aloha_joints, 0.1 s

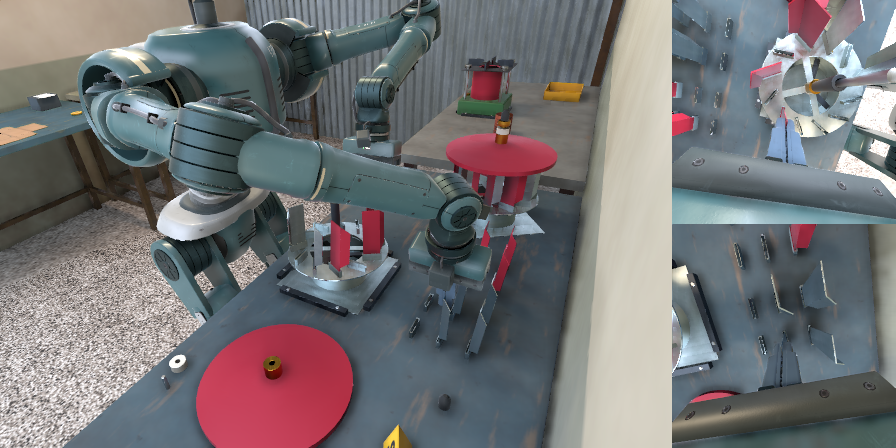R joints 95 20 -118 72 -67 59 -46, 544 -83 98, -1 21 -98, 100 0 -1, 0. L joints 106 37 -113 130 -91 59 3, 326 69 166, 3 -22 -98, -100 -2 -3, 0. Torso joints 405. Base. Camera 663 -596 561, -46 72 -52, 86 51 -6
[1.845, 0.638, -1.974, 2.270, -1.595, 1.031, 0.052, 0.00, 1.656, 0.354, -2.058, 1.260, -1.166, 1.022, -0.809, 0.00, 0.405, 0.000, 0.000, 0.000]

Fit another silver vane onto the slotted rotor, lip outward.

[1.821, 0.603, -1.952, 2.191, -1.531, 1.039, -0.220, 0.00, 1.673, 0.360, -2.052, 1.271, -1.160, 1.037, -0.804, 0.00, 0.405, 0.000, 0.000, 0.000]
